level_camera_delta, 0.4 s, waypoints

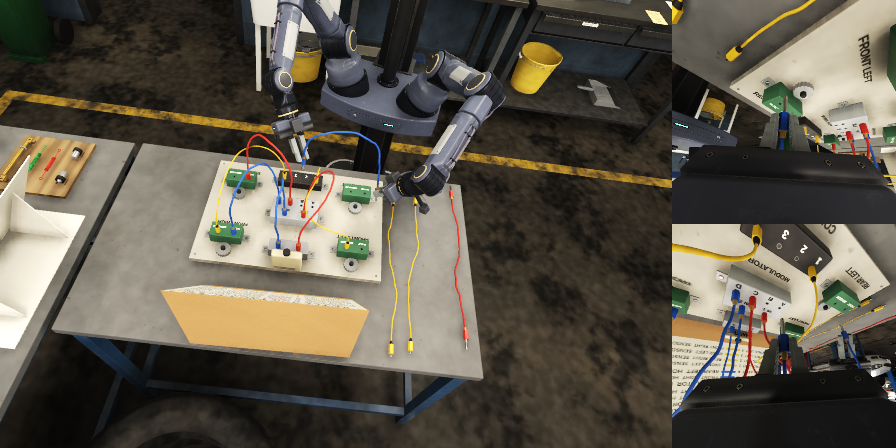R -7 924 882, 36 75 -55, 84 0 54, 14. L 243 1000 827, -43 80 43, -71 0 -71, 14. Base. Camera 1108, 9 82 57, 99 -10 0

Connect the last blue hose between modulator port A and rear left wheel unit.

R522554441494497496486 L475500535510491511486 B500500500
